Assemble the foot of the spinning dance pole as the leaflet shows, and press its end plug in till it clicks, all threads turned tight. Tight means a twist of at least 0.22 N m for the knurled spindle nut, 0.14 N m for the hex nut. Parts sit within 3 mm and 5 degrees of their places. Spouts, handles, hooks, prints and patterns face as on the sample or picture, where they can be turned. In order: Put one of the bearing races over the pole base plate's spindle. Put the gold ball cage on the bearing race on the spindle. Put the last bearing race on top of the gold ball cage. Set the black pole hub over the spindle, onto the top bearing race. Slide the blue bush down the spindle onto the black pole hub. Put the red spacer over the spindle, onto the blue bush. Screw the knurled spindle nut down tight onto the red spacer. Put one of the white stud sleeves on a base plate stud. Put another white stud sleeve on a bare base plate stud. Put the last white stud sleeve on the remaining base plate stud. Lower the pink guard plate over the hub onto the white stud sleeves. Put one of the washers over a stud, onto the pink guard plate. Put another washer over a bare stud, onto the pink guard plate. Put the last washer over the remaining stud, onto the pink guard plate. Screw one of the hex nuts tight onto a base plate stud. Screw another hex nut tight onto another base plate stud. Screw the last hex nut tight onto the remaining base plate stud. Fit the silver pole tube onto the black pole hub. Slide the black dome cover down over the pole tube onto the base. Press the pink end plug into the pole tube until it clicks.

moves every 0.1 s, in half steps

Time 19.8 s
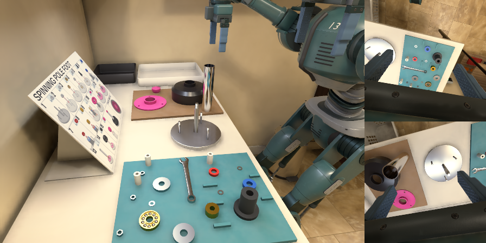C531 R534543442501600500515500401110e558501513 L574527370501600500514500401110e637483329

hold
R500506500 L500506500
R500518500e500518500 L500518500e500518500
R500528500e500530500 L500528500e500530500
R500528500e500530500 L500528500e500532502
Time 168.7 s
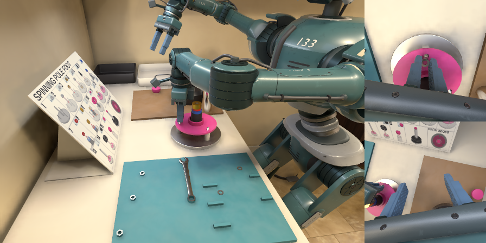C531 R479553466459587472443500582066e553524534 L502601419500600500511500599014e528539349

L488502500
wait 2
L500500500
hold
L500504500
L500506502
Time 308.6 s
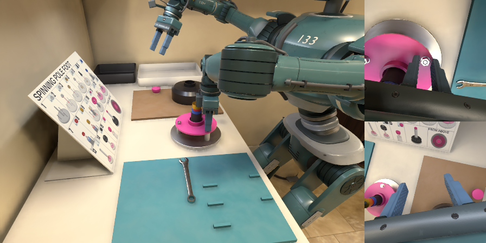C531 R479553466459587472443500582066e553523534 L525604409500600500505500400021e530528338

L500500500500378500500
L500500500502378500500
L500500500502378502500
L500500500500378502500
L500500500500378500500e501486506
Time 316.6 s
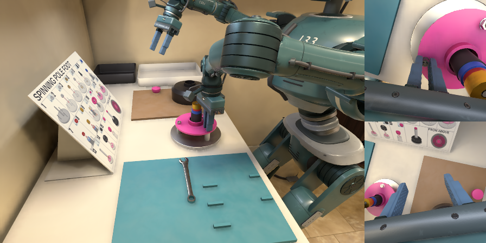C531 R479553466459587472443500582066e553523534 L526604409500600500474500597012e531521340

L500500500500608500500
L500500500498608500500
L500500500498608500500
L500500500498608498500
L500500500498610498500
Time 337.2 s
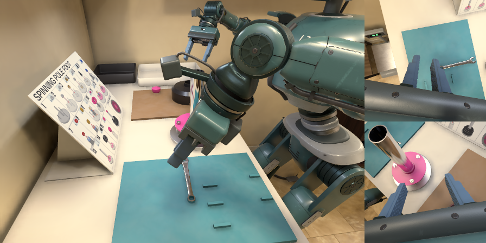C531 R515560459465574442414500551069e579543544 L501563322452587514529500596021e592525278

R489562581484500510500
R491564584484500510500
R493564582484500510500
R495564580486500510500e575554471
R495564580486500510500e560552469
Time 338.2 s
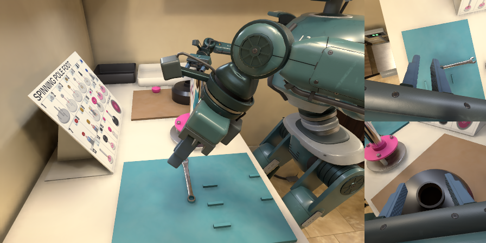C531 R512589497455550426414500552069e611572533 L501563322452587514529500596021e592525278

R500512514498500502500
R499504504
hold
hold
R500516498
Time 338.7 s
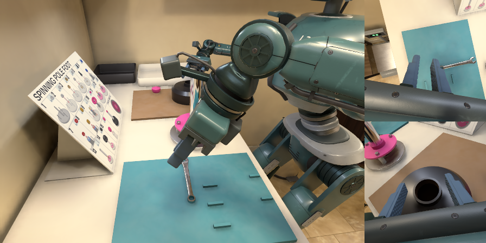C531 R512591499455549425414500552069e611572532 L501563322452587514529500596021e592525278

R501530496
R500534498
R500526498
R500516500
R500506500
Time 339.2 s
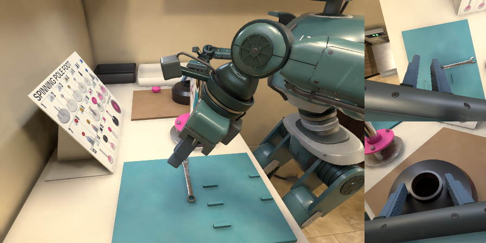C531 R512597499455549425414500552069e612573532 L501563321452587514529500596021e592525278

R500504500502500498500
R500504500502500498460
R500504500502500498460
R500504500500500500460e499506496
R500504500500500500460e499508496
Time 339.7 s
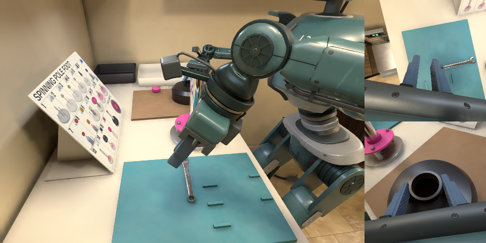C531 R512597499455549425414500552056e611573532 L501563321452587514529500596021e592525278

R500504500500500500490
R500504500502500498490
R500504500502500498490
hold
R500504500500500500500
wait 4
R500480502
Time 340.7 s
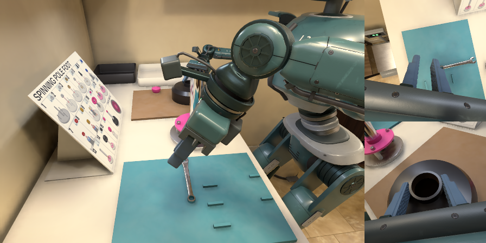C531 R512597499455549426414500552056e611574532 L501563321452587514529500596021e592525278

R500452502
R500416498e492482511
R501394492500498500500e486480514
R500384486500496500500e479474519
R501384478500494500500e473476520
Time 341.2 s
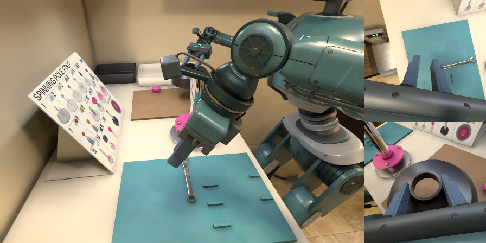C531 R512573497457550425413500550056e609568535 L501563322452587514529500596021e592525278

R501388466500492502500e462474520
R503392454500488502500e454470523
R503400442498484500500e448464524
R503408430498482500500e440458523
R505420416500478502500e438452521
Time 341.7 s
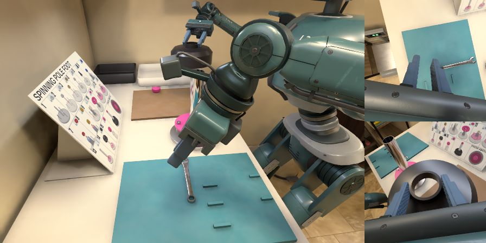C531 R513547482467550420408500539056e596559541 L501563322452587514529500596021e592525278

R505434404500476502500e433448516
R506446396498474500500e429442511
R507458392498474500500
R507468390500472502500
R506472388500470502500
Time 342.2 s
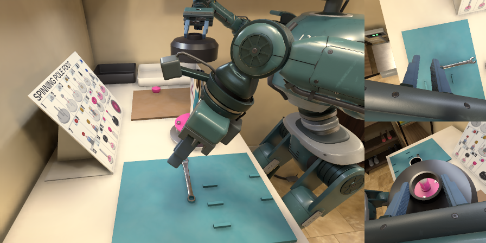C531 R515536454487550415401499515056e578543543 L501563322452587514529500596021e592524278

R506474386500470500500
R506476386498472500500
R506474388498472502500
R505480393498472502500
R504512413500478500500e432450457
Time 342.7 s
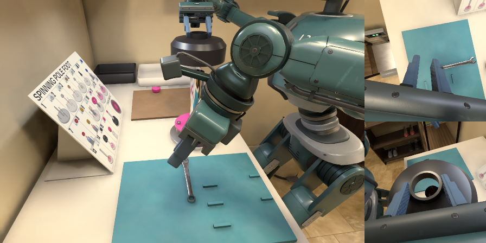C531 R517530425509550414401500489056e555522535 L501563321452587514529500596021e592524278

R502548439500486500500e456478471
R500576472e480506489
R497588491498498502500
R498580502
R498560502
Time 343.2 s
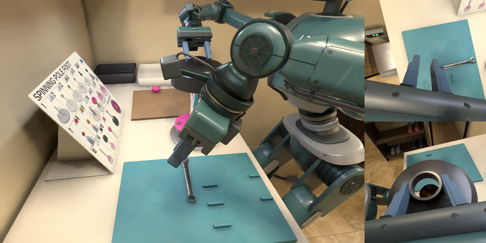C531 R517549420513549414401499485056e548523532 L501563322452587514529500596021e592525278

R500532502
R500512502
hold
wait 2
R498502498
R496506497
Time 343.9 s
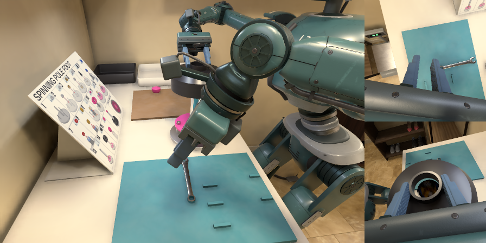C531 R517552420513550414401499485056e548525532 L501563322452587514529500596021e592525278

R496506497
R498504500
R500504500
R500506500
R500506500
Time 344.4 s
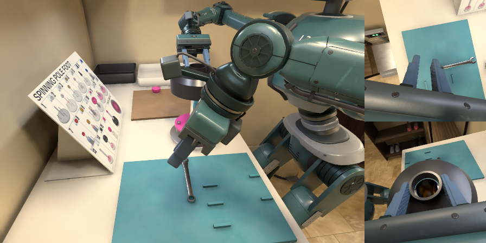C531 R517554419513550414401499485056e548525532 L501563322452587514529500596021e592525278

R500506500
R500508500
R500508500
hold
hold
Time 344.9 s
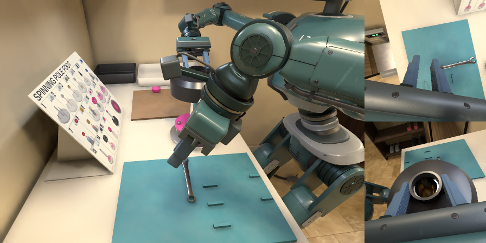C531 R517556419513550414401499485056e547526532 L501563322452587514529500596021e592525278

R502500500
hold
R500502500
R500518500
R500540500
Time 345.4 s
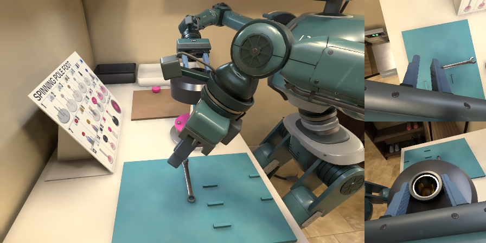C531 R517558419513550414401499485056e547526532 L501563322452587514529500596021e592525278

R500558502
R500566502
R500570500e490514496
R500570500
R500570500
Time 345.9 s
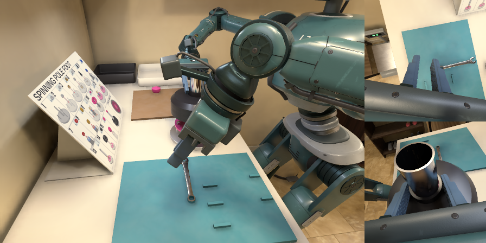C531 R517576419513549414401499485056e545531531 L501563321452587514529500596021e592524278

R500572502
R500570502
R500568500
R502558500
R500546500
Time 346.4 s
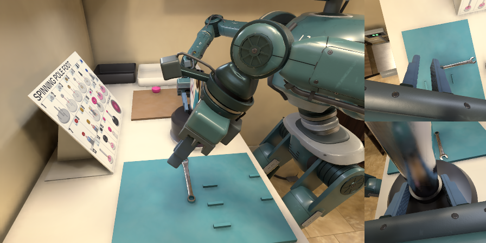C531 R517593419513549414401499485056e542538530 L501563322452587514529500596021e592524278

R500532500
R500522500
hold
hold
hold
R500500500500500500500
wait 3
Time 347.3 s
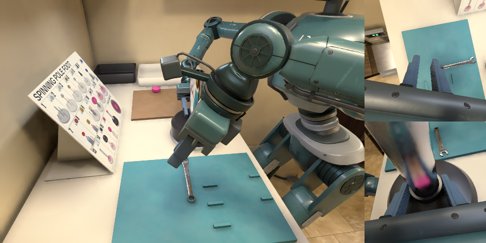C531 R516596419513549414401500485056e541540529 L501563322452587514529500596021e592524278

R500500500500500500510
R500500500500500500508
hold
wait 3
R499496508
R496490528504500503500
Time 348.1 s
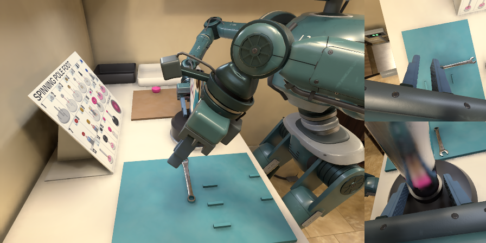C531 R516596420513549414401500485064e541540529 L501563321452587514529500596021e592524278

R486488550506502503500
R470496576510504502500
R455504594514508500500
R447510601516510501500
R447514601516512503500
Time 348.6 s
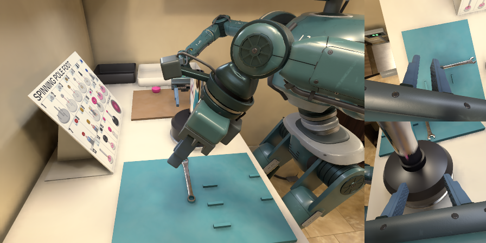C531 R508596440508557418400500490064e553538536 L501563322452587514529500596021e592524278

R447516601518512503500
R447516601518512501495
R447514603518512499500e513494506
R447514603518512499500e510494504
R447516601518512499500e504496501
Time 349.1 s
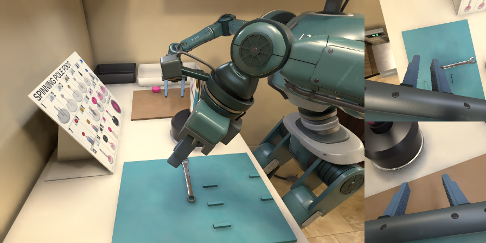C531 R494599466499569428400500501059e558538539 L501563322452587514529500596021e592524278

R447516601518512501500e496498497
R446514601516512499500e489496494
R447514603518512499500e481496491
R447514601518512499500e478496488
R449514601518510499500e470494485
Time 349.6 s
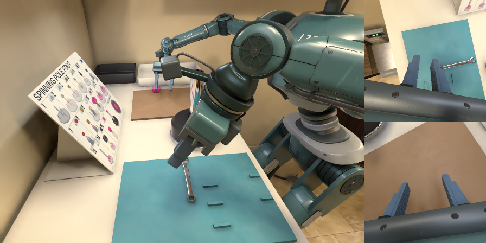C531 R480603493493580440401500511059e555537537 L501563322452587514529500596021e592524278

R450514599517510497500
R454512588514510498500
R465508567512508498500
R479506543508506499500
R491504519
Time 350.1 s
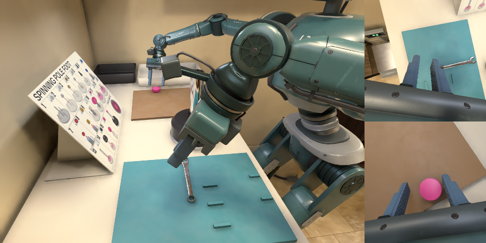C531 R470606513491586450402500519059e547537533 L501563322452587514529500596021e592525278

R497502506502502500500
hold
hold
R498514502
R496528501
